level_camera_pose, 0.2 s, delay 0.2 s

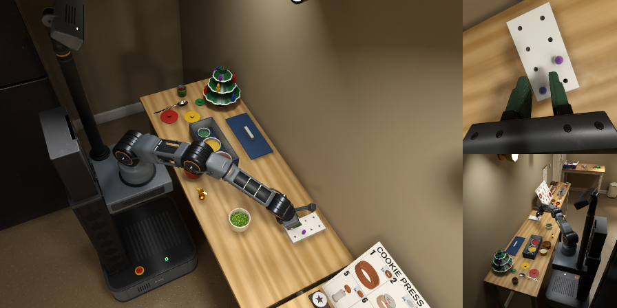R 333 1318 688, 51 85 12, 23 0 -97, 28. Base. Camera 1397, 5 79 61, 100 -6 0
R583830422551585512523500403028 B500500500

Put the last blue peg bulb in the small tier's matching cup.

R583832422551585512523500403028
